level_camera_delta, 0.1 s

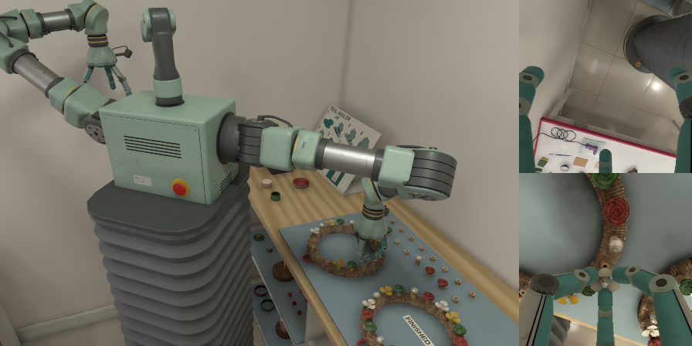R 317 751 859, 0 100 0, 31 0 -95, 20, tips 0 -18 146, 15 8 145, -15 9 145. L -508 339 1204, 0 100 0, 94 0 -34, 142, tips 0 82 147, 71 -41 147, -71 -41 147. Base. Camera 1657, 0 48 88, 100 1 0

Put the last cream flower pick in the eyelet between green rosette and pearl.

R500510500500500500485t500502498i496498498m504498498 L500500500500500500500 B500500500
